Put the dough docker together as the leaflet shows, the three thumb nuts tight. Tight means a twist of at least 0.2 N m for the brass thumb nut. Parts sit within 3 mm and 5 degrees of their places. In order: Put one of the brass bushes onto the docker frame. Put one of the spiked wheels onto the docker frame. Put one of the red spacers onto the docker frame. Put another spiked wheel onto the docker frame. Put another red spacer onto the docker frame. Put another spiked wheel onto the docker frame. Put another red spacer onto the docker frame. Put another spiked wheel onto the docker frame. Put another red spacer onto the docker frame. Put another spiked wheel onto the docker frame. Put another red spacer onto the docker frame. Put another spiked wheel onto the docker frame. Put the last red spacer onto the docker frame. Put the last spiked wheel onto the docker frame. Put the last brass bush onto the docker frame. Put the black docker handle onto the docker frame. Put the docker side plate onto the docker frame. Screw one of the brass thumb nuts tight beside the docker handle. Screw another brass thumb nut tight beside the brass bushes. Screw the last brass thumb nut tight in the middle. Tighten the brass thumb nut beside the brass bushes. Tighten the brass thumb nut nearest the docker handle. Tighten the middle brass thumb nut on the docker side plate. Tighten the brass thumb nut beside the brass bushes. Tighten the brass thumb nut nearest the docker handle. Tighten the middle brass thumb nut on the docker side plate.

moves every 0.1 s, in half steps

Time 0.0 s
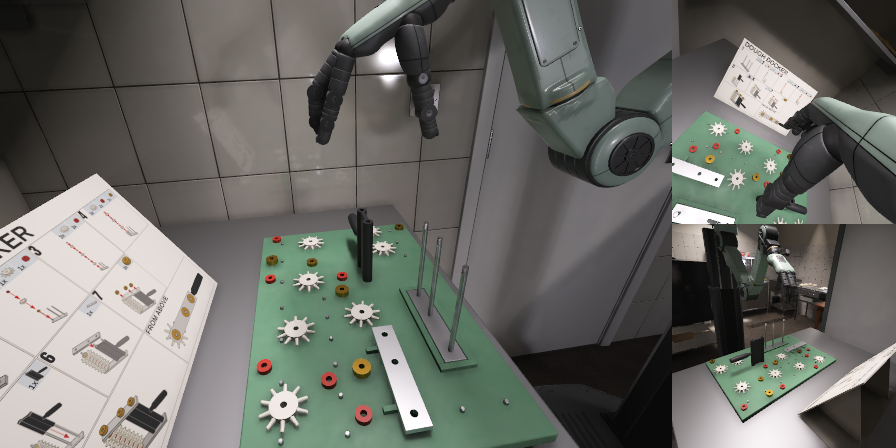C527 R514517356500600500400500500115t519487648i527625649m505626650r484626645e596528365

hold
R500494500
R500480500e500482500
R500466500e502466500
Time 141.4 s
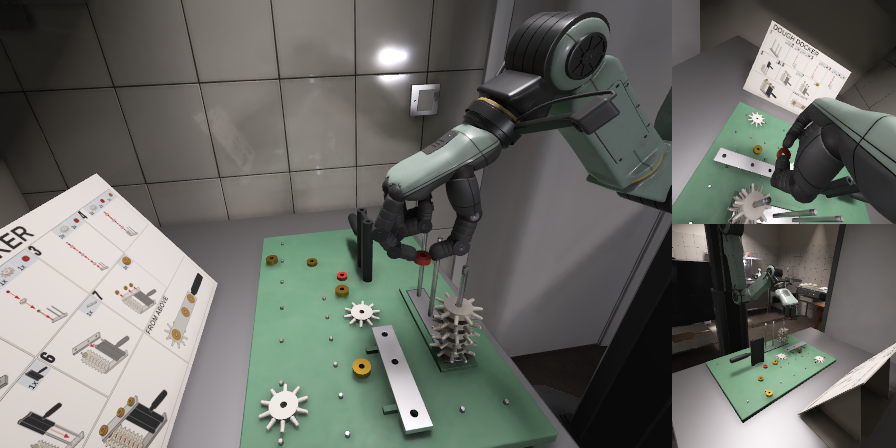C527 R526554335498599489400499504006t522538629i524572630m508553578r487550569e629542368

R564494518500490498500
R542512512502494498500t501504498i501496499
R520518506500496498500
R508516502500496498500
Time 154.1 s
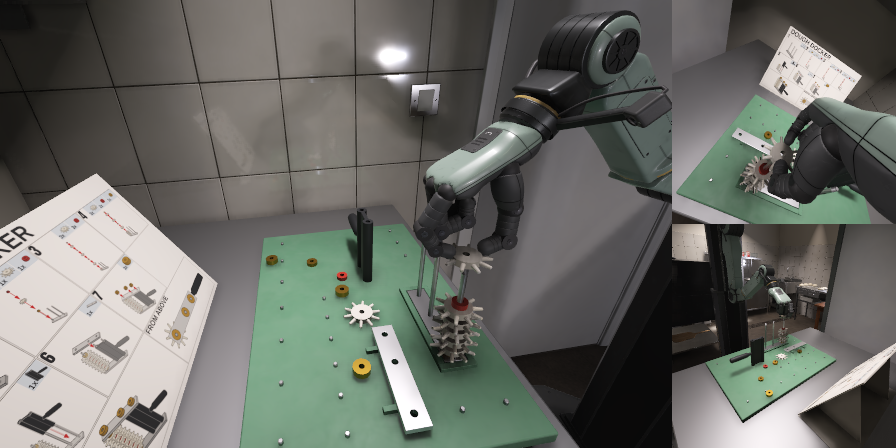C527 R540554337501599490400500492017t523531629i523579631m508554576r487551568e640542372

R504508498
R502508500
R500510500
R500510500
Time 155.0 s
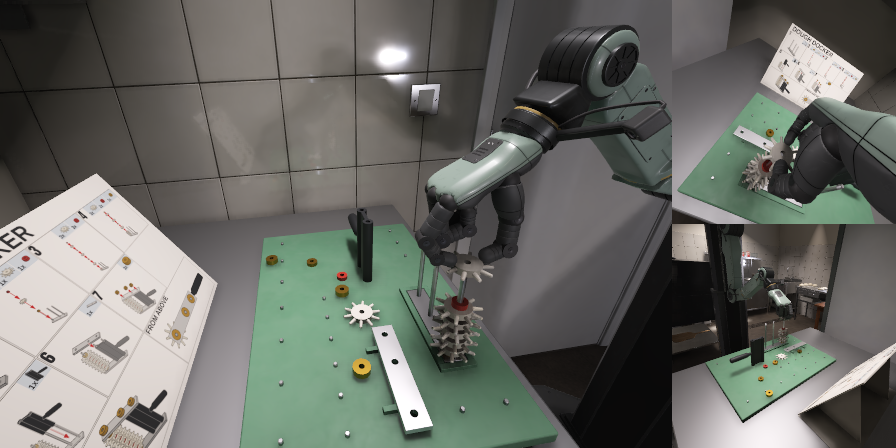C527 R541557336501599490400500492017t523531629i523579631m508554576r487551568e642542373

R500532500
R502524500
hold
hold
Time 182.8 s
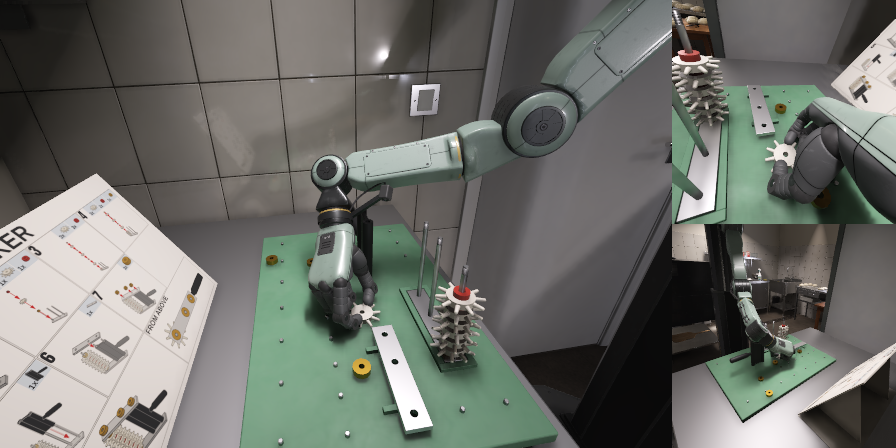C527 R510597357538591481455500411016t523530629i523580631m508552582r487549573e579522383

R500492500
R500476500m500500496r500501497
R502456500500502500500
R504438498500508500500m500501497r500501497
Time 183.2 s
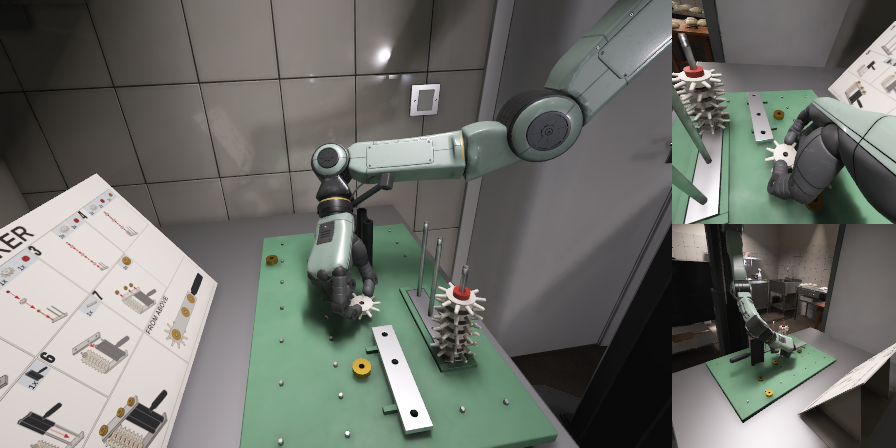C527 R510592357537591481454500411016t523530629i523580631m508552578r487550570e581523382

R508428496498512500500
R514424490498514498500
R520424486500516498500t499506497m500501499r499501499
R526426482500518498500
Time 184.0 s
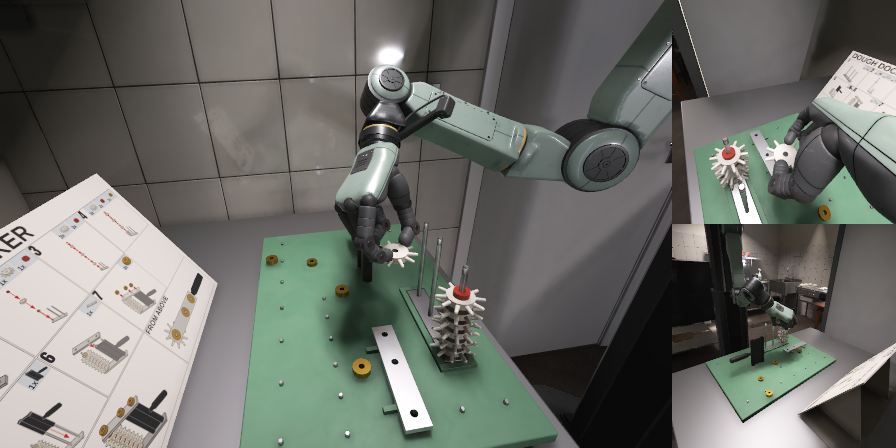C527 R523559347530591471431500428017t522531629i523580631m508554575r486551567e602535378

R556452458500516498500
R546466466500512498500
R532486476498508498500
R518500486
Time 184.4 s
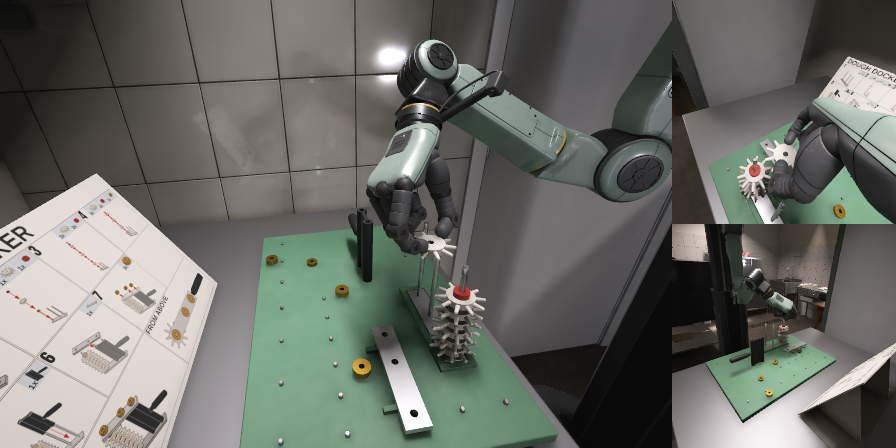C527 R532553341528591469425500434017t522531629i523580631m508554575r486551567e612539375

R508506492498502500500
R504504496
hold
hold
hold
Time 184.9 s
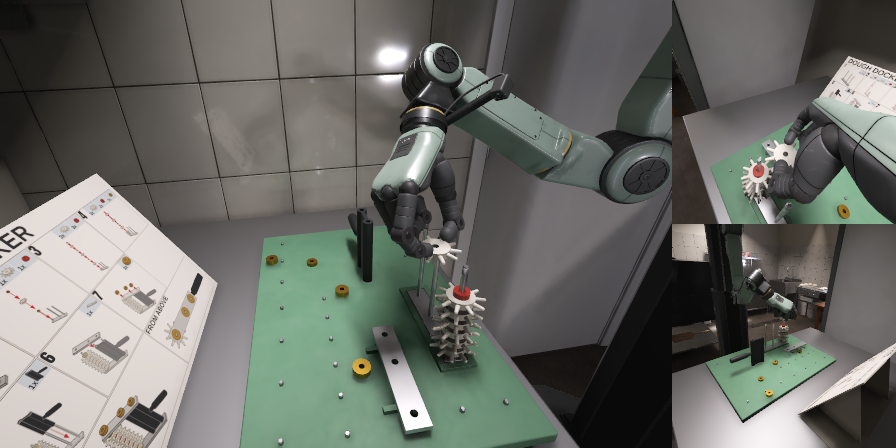C527 R532554340527591468425500434017t522531629i523580631m508554575r486551567e615539374

R506498496
R516498492
R524502488
R528504484
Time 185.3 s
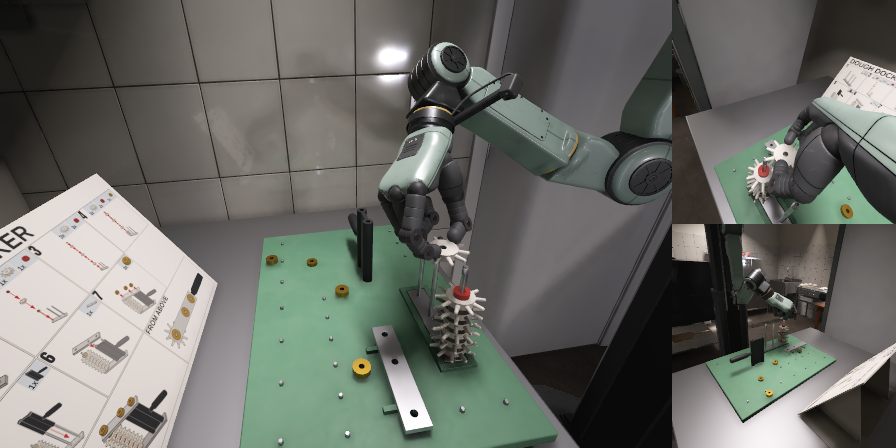C527 R535554338527591468425499434017t522531629i523580631m508554575r486551567e617540374

R528506484
R524506486
R518504490
R512504494
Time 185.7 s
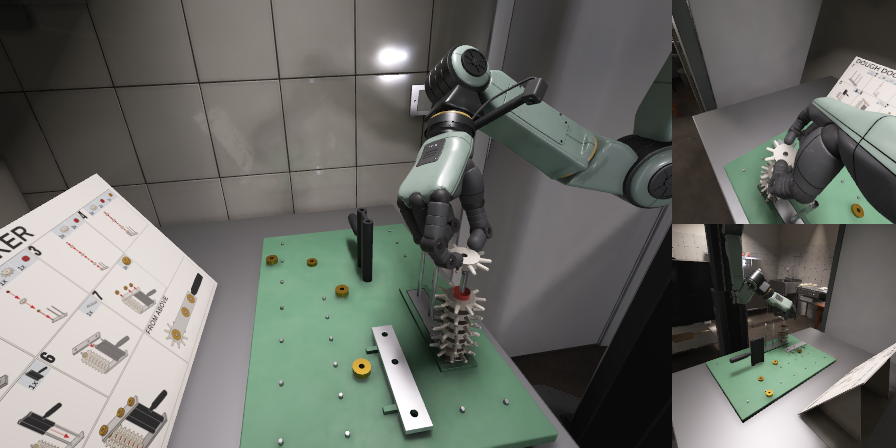C527 R540555336527591468425500434017t522531629i523580631m508554575r486551567e623541373

R506506496
R502508498
R500510500
R500510502
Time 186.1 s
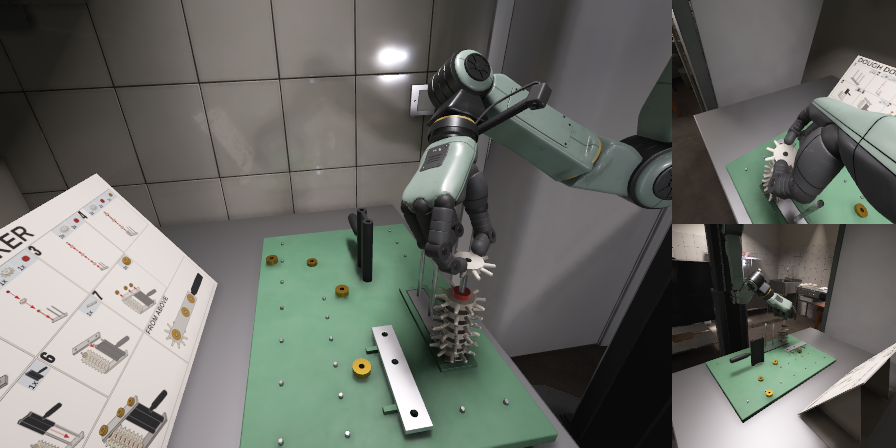C527 R541557335527591468425500434017t522531629i523580631m508554575r486551567e624541373

R500506502t499505498i502492496
R500502500
hold
hold
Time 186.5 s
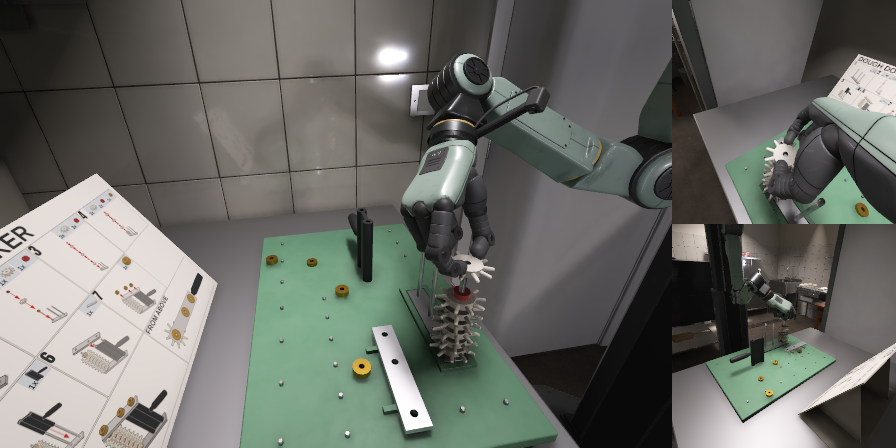C527 R541558335527591468425499434017t522531629i524580631m508554575r486551567e625541373

R500518500
R500532500
R500522500
R500506500
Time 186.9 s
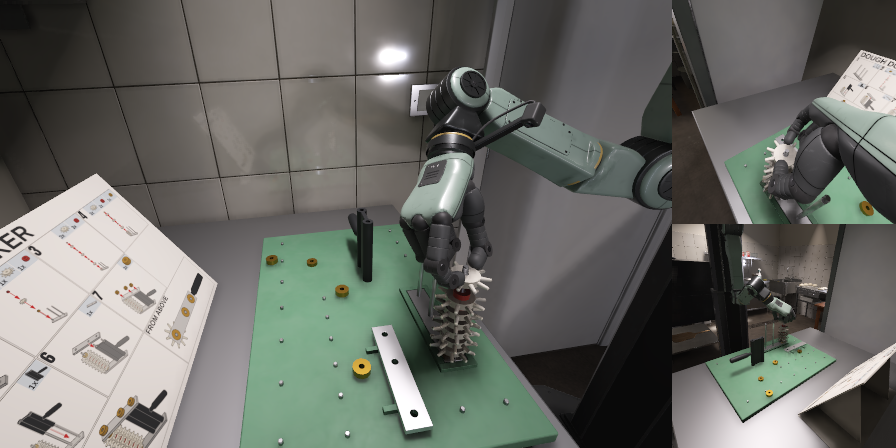C527 R541562335527591468425500434017t522531630i524580631m508554575r486551567e626542373

hold
hold
R500512500
R500522500
R502522500
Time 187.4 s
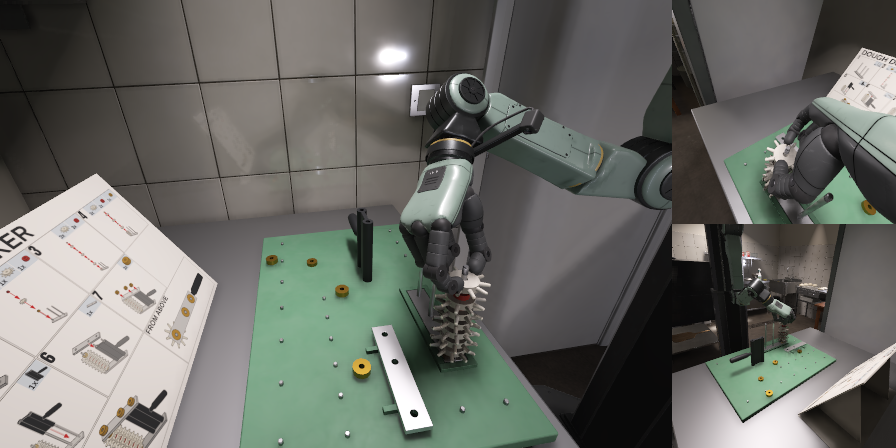C527 R541564335528591468425500434017t522531630i524580631m508554575r486551567e627542373

R500516500
R500508500
R500502500
hold
hold
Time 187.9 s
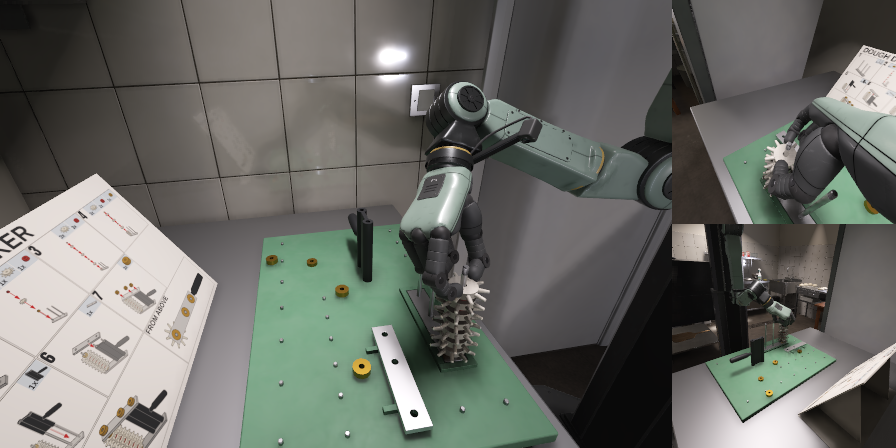C527 R541566335527591468425500434017t522531629i524579630m508554575r486551567e628542372

R500500500t500503499i500497499
R500498500t500500499i500499500
Rt500499500i500501500
R500492500
R500472500t500498501i500502500
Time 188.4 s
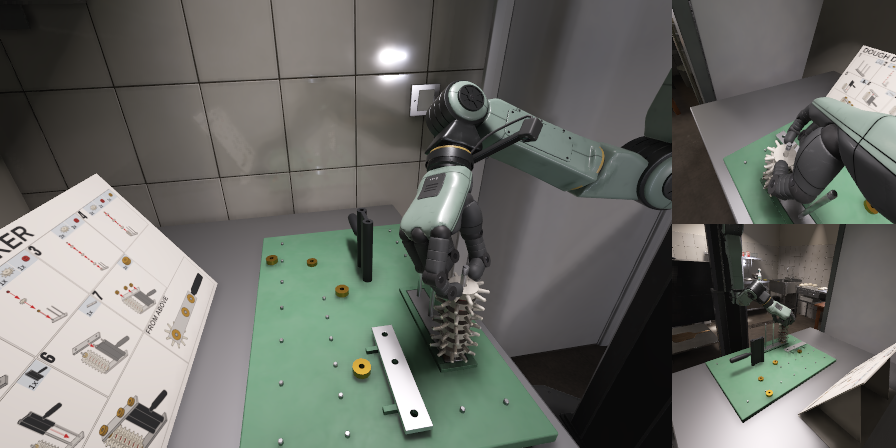C527 R542566335527591468425500434018t522530629i524580630m508554575r486551567e628542372

R498454502t500497500i499505500m500499506r500498505
R494448506t500498499i499504500m500498509r501499506
R486452516m500499510r501499506
R466466536502500500500m500500507r500499507
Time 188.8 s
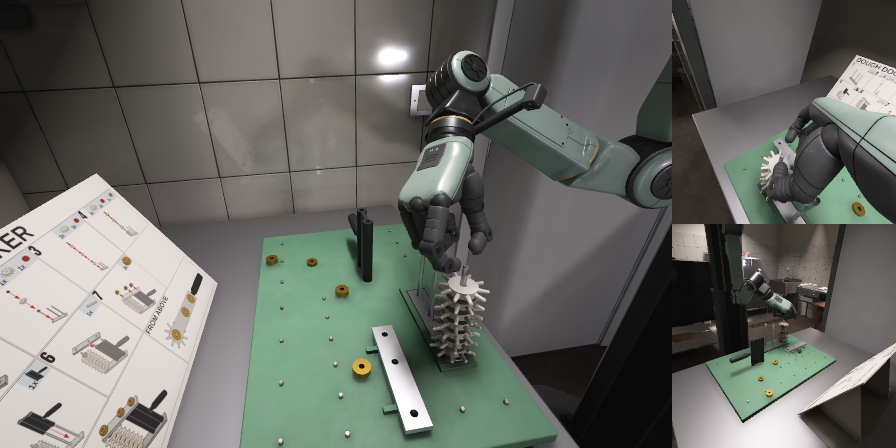C527 R540555337527591468424499434022t522527629i523584631m508552584r487550573e622541373

R450482556504500502500m500500505r500499506
R436492572506500504500r500499504
R430496578508500506500
R430502580508500506500r500500501
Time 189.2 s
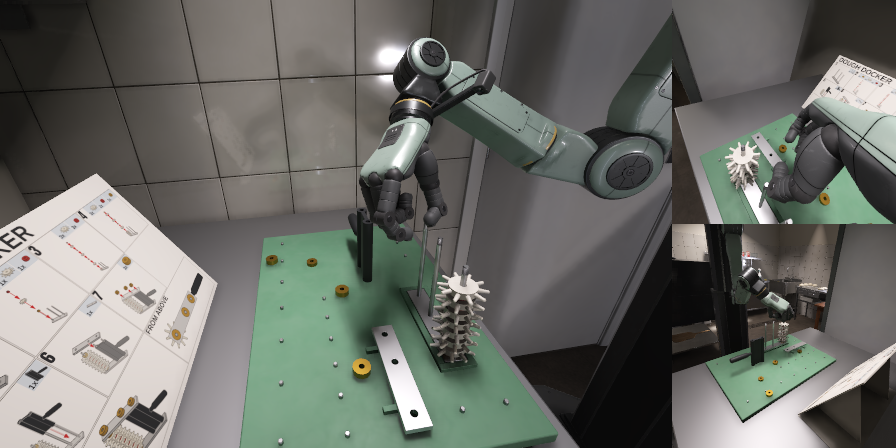C527 R527553351524593471424500435022t522528629i523585631m508552589r487549579e609538377

R432506580508500506500r500500501
R430512580510500508500
R430518578510500510500
R432524576510500508500
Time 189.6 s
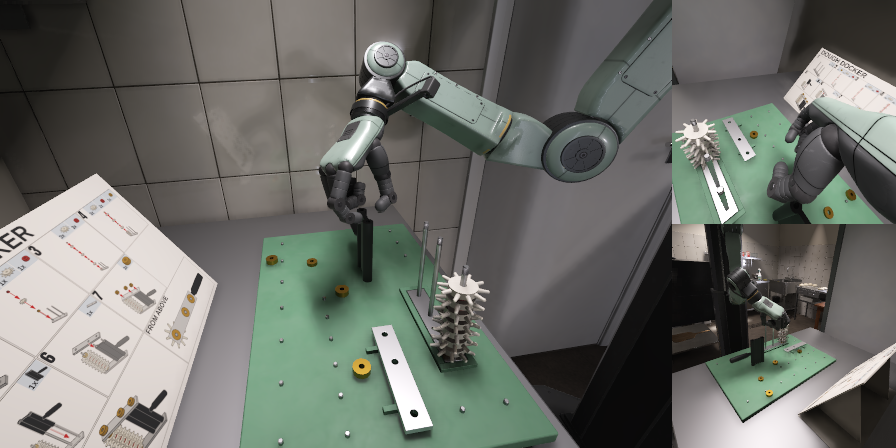C527 R511556369520595477425500434022t522528629i523585631m508552589r487549580e597532384

R434530576510500508500
R434536574510502510500
R436542572510502510500
R440552568510500508500
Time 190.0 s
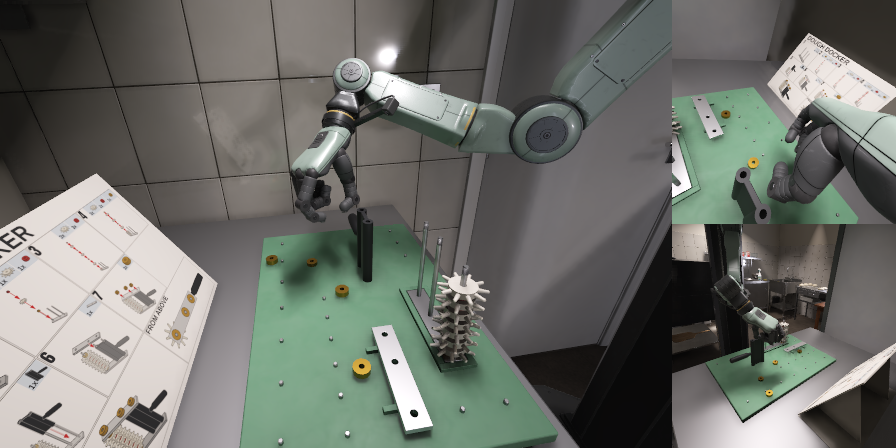C527 R496563386515597483425500434022t522528629i523585631m508552589r487549580e587526391

R444564562510500508500
R454580550510502508500
R466590538510502508500
R480588524508500508500
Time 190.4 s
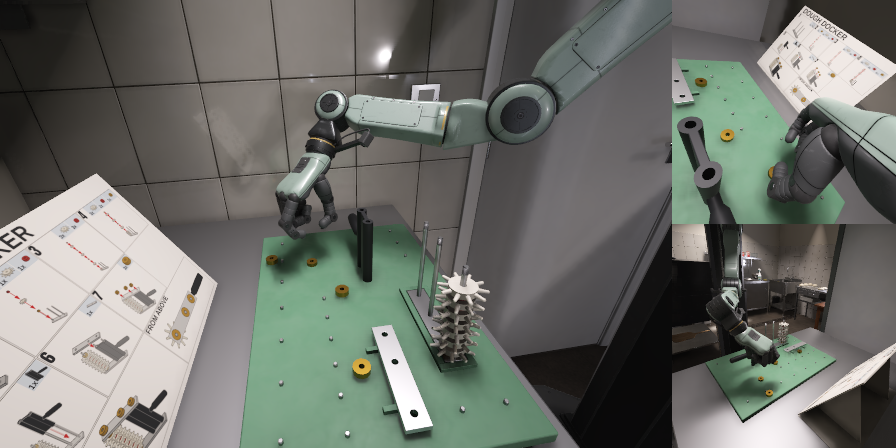C527 R486577397511599488424501435022t522528629i523585631m508552589r487549580e579519396

R488578512508500508500
R496564504
R498546498
R500524498
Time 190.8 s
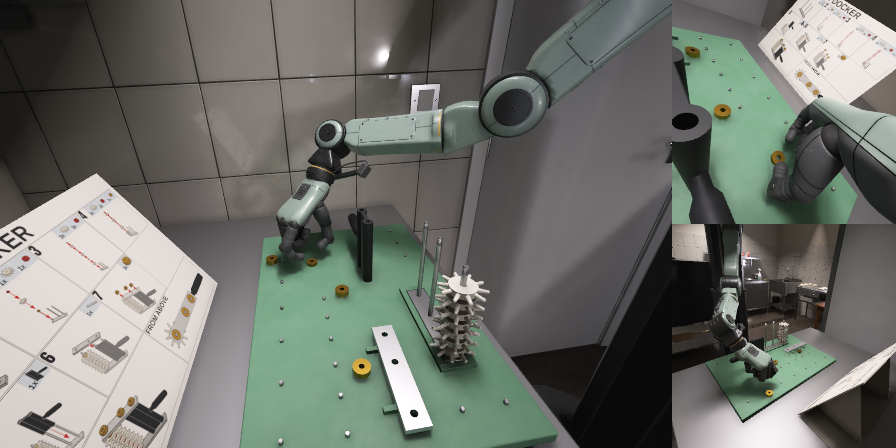C527 R484593400508599491424500434022t522528629i523585631m508552589r487549580e576517397

hold
hold
hold
R500510498502502502500t500503500i500496500
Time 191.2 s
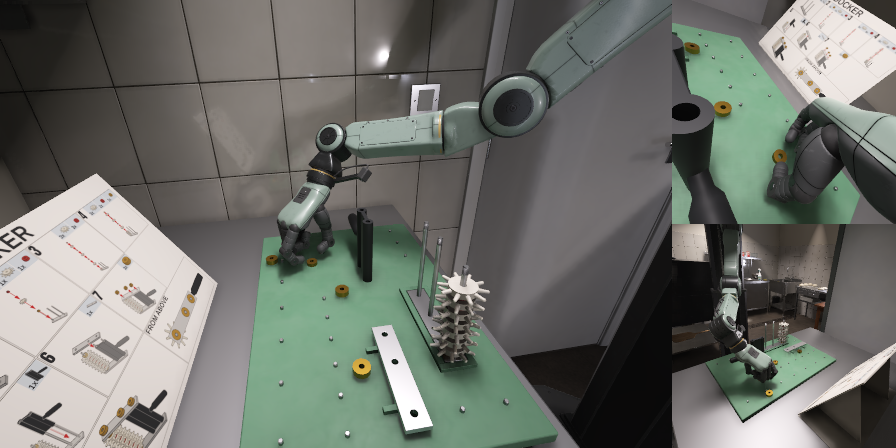C527 R484595400507599492424500435022t522528629i523585631m508552589r487549580e577517397

R502518498t500502500i500498500
R502520500t501504499i501496499m500500498r500500498
R500514502t500501500i500499500m500500501r500499500
R500510500t500499500i500499500m500500501r500500501
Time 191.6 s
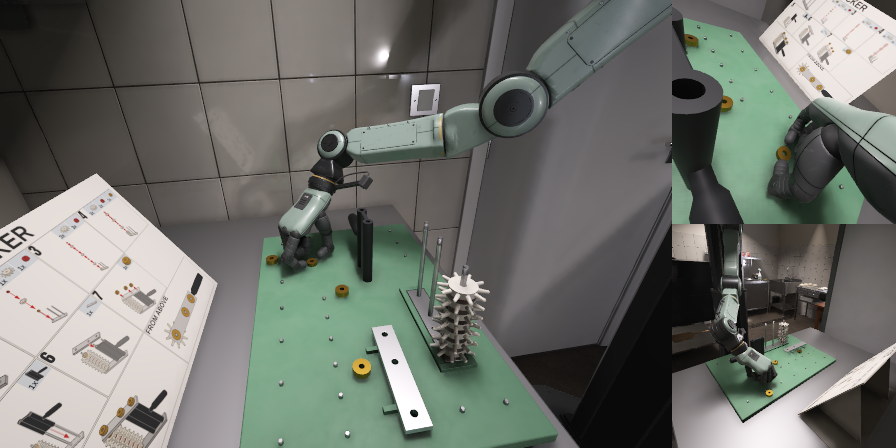C527 R484598400506600493424500435016t522531628i523581630m508552588r487548579e577517397

R500508500t500501500i500497499m500500499r500500499
R500504500t500501500i500500501m500500501r500501500
Ri500499500m499500500
Rt500501501i500502501m500500501r500500501
hold
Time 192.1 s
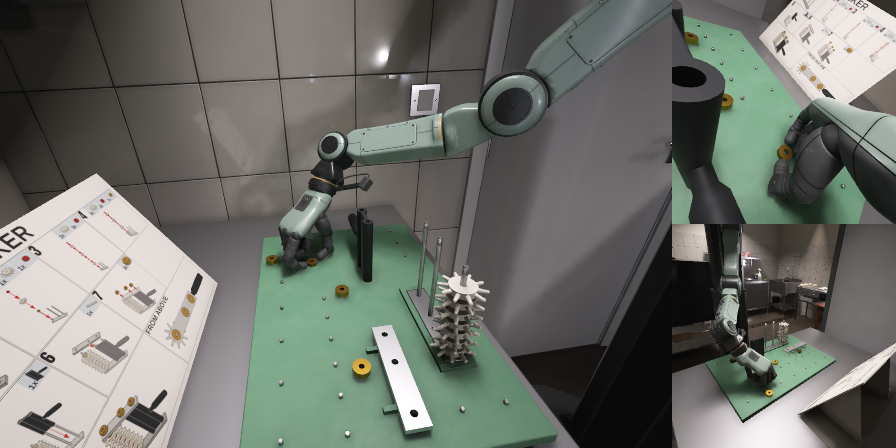C527 R484599400506600493424500435015t522532629i523580630m508552589r487549580e576517397

R500502498i500499501
R500498498t500504500i500496500
R500496498t500505500i500495500
Ri501495500
R500496500t500503500i501495500
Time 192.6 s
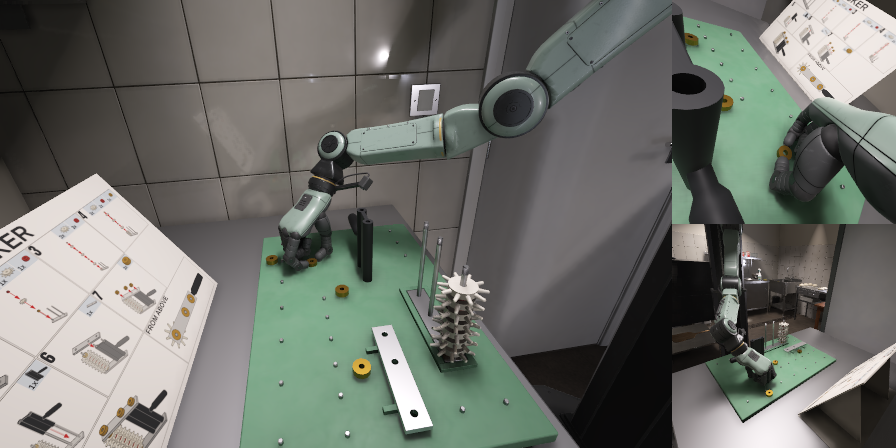C527 R484599399506600493424500435009t522536629i524576631m508552589r487549580e577517397

Rt500498500i500499500
Rt500500499i500498499m500500498r500500498
Rt500501498i500498498m500500496r500500496
Rt500504498i500496498
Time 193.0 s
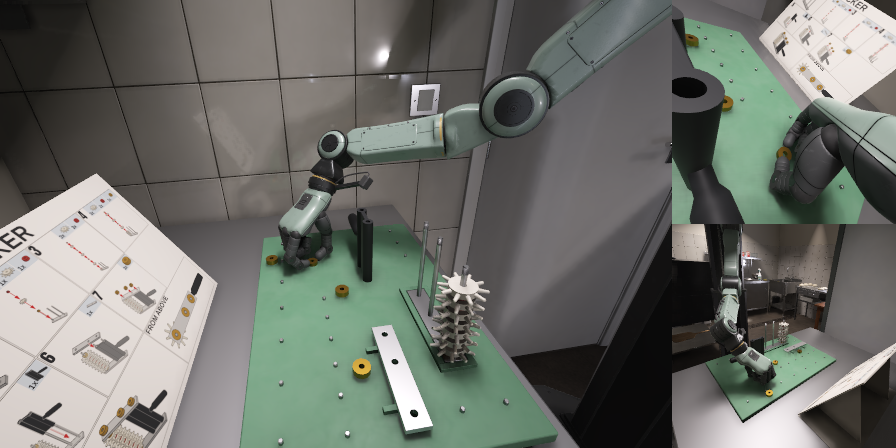C527 R484598399506600493424500435008t522536628i524574630m508552587r487549578e577517397

Rt500503499i500497499m500500496r500500496
Rt500501500i500499500m500500496r500500497
Rr500501497
hold
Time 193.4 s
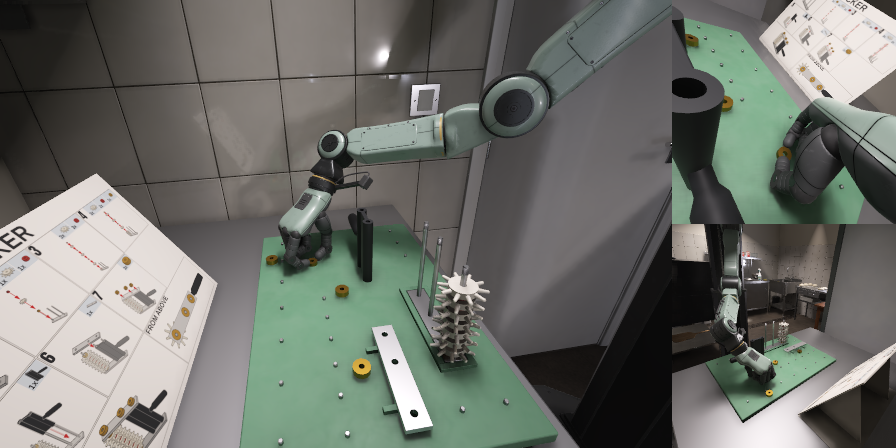C527 R484598399506600493424500435007t522536628i524573630m508552583r487549574e577517397

Rt500502500i500498500
hold
hold
R500486500
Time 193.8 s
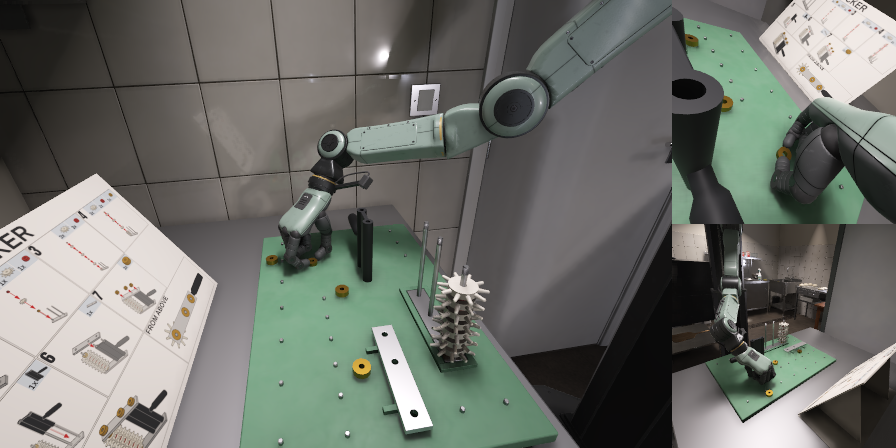C527 R484598399506600493424500435007t522536629i524573630m508552582r487550572e577517397

R502466498
R506446492t501502499i501498499
R512434484
R522430476t500502499i500498499
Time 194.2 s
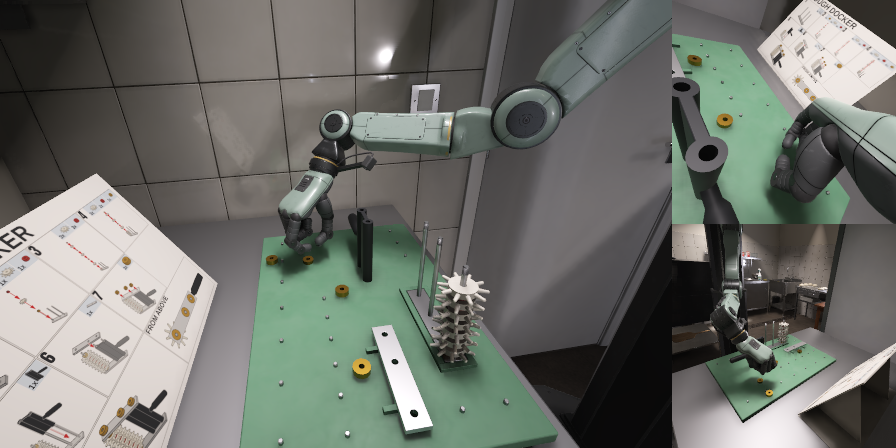C527 R486586397506600493424500435004t523538628i525571630m508552582r487550572e582521394

R528438470t500501500i500500501m500500508r500499507
R518464478t500504501i500497501
Rt500504501i500496501
Rt500504500i500495500
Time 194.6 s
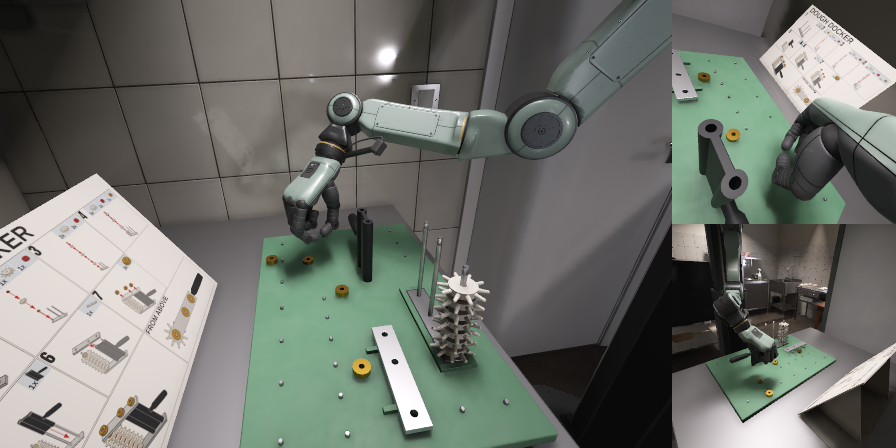C527 R489579394506600493424500435000t522542629i524568631m508552590r487549579e586525391

R498500500500500500500t500504500i501495500
R500500500t499500500i500501500
R502498500t500496500i499508500
R502494500t500492500i498512500
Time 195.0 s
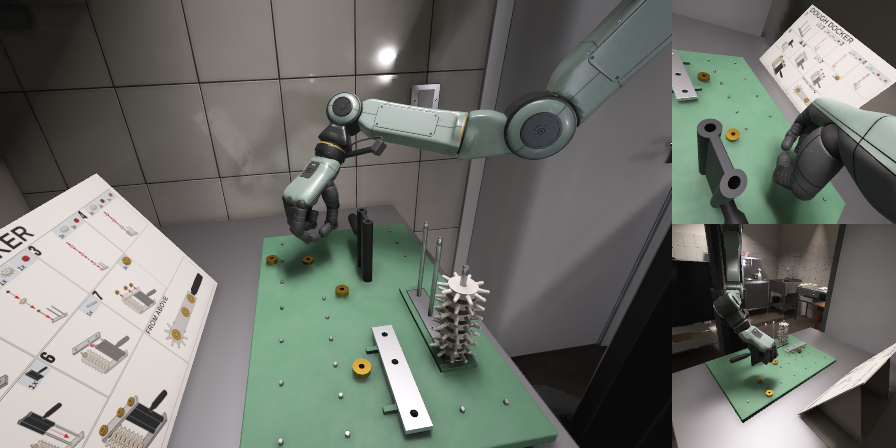C527 R489579394506600493424500435000t522543629i525568631m508552590r487549579e586525391

R500492500t500490500i498512500
R500492500t500490500i499510500
R500492500
R500492500
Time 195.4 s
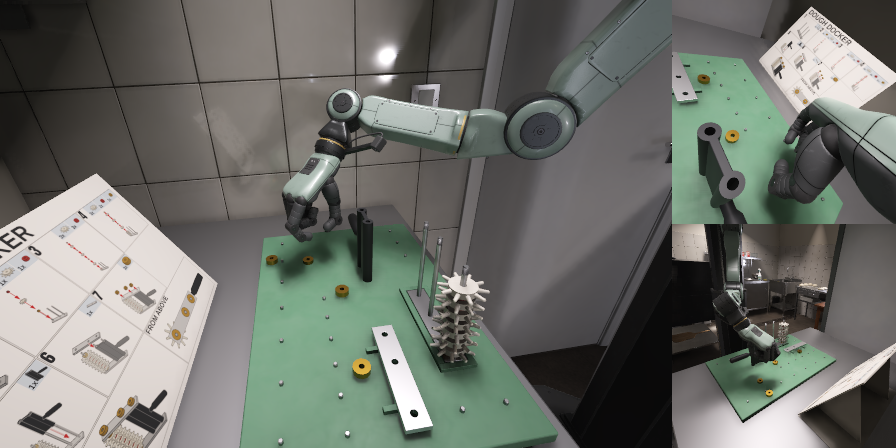C527 R489577394506600493424500435017t522531629i523582631m508552590r487549579e586525391

R500492500
R500494500
hold
hold
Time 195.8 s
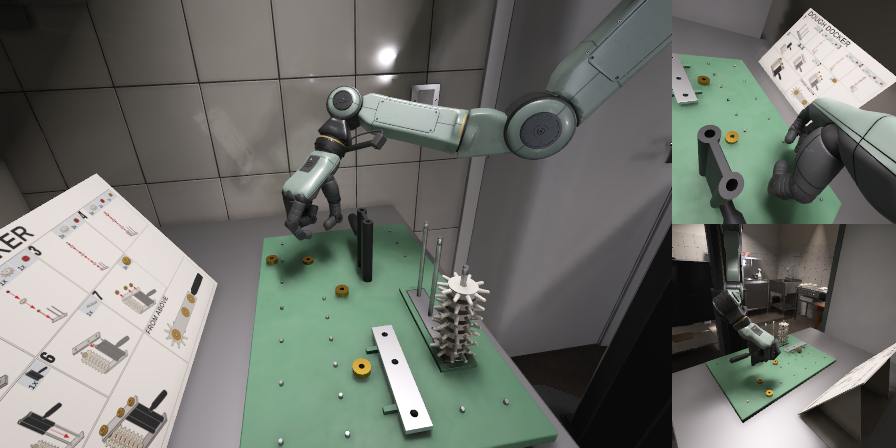C527 R489576394506600493424500435018t522530629i523583631m508552590r487549579e586525392

R500478498
R500458496
R498466496
hold
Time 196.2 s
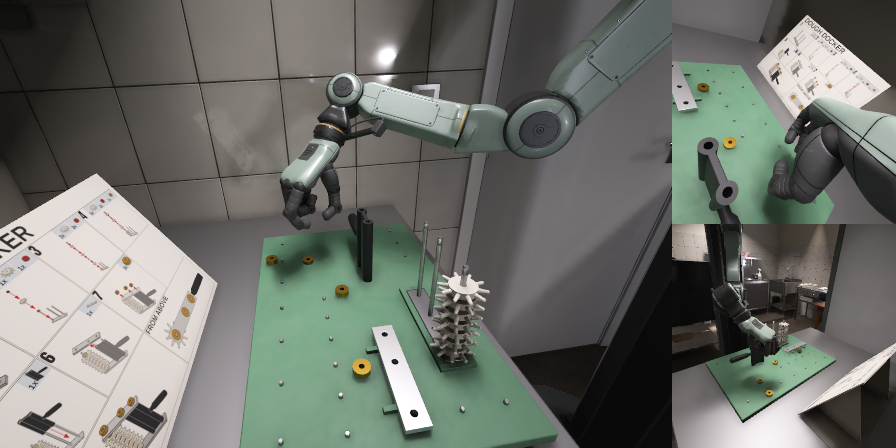C527 R489570393506600493424500435018t522530629i523583631m508552590r487549579e586525391

R500498498
R500500498
hold
hold
hold
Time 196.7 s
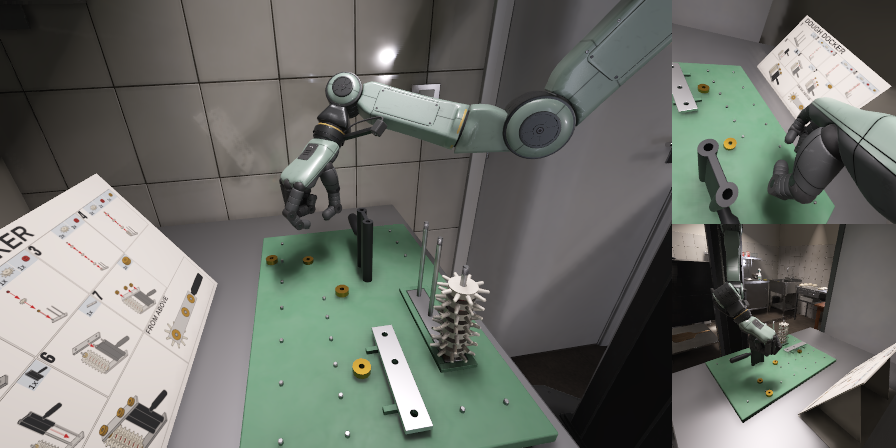C527 R489570393506600493424500435018t522530629i523583631m508552590r487549579e586525391

R494504506
R490512512
R486528518500502500500
R482546522500504500500
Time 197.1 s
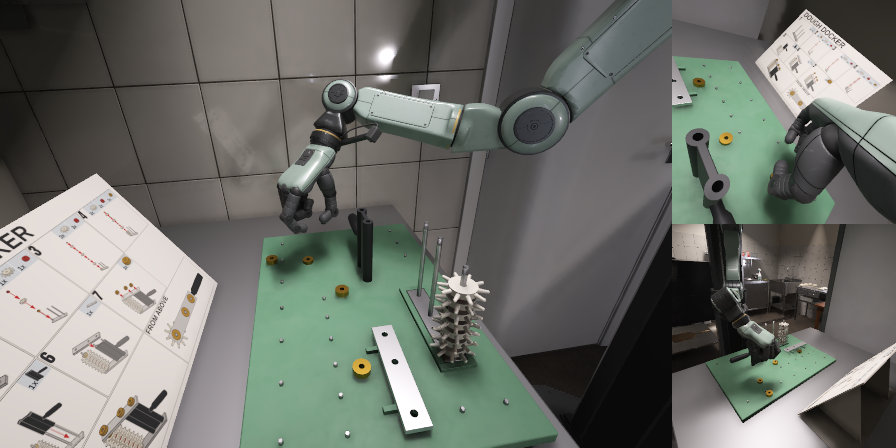C527 R487573395506600493423500436018t522530629i523583631m508552590r487549579e584524393

R478562526500506500500
R478570526498506500500
R480566522500506500500
R486558518500506502500
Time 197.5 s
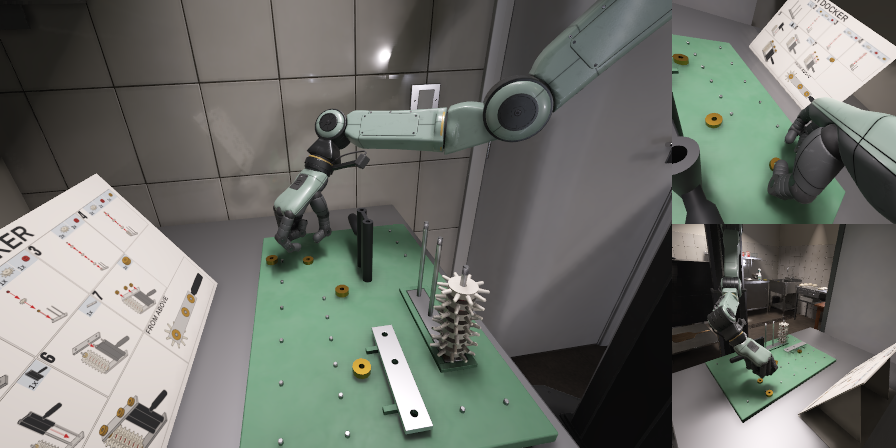C527 R482589401507599491421500439018t522530629i523583631m508552590r487549579e579519396

R492544510
R498532504
R500518500
R500506500502500500500
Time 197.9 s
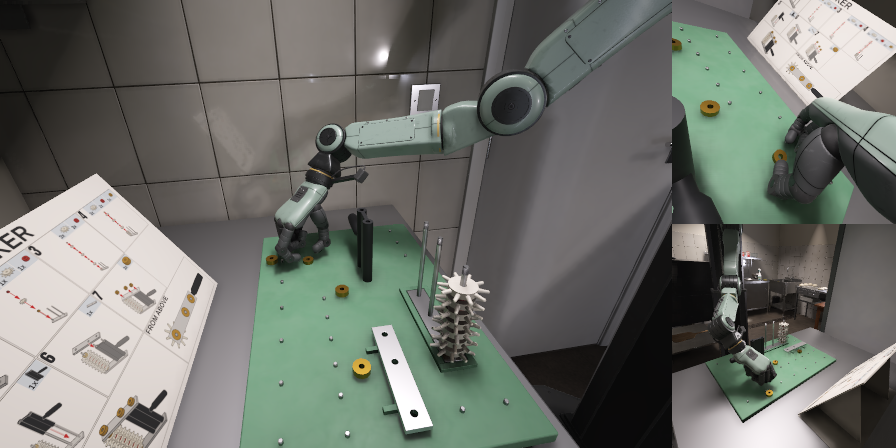C527 R481595402506599491420499440018t522530629i523583631m508552590r487549579e576516398

hold
hold
R502508500t500502500i500498500
R502516500i500498499m500500499
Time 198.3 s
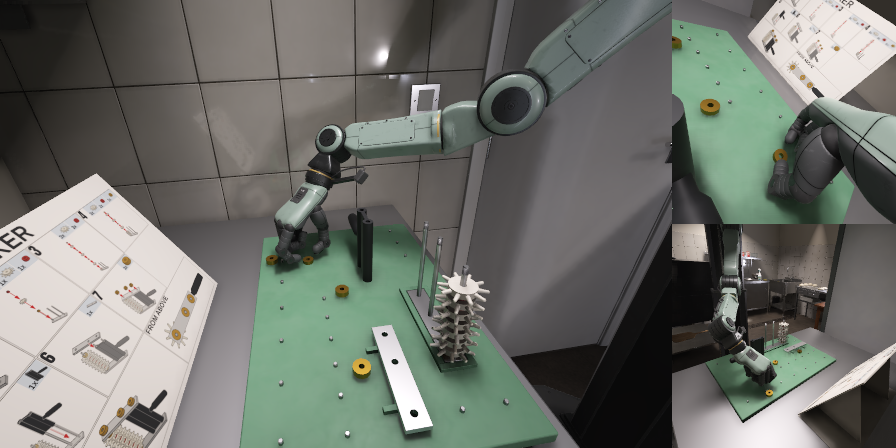C527 R482596402506599492420500440017t522531629i523582631m508552590r487549579e576516398

R500518502t500501500i500499500m499500500
R500514502t500501500i500499500m500500499
R500510500t500503499i500497499m500500497r500500497
R500508500t500499500i500499500m500501500r500500501
